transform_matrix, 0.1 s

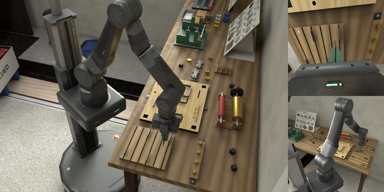R 520 59 59, 0 0 -100, 86 51 0, 2. Base. Camera 1048 -541 1039, -55 49 -68, 67 74 0
matrix: -0.505 0.863 -0.002 0.520 0.863 0.505 -0.001 0.059 0.000 -0.002 -1.000 0.059; gripper: 0.002
base: 0.000 0.000 0.000

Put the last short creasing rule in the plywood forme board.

matrix: -0.505 0.863 -0.003 0.504 0.863 0.505 0.004 0.112 0.005 -0.001 -1.000 0.060; gripper: 0.000
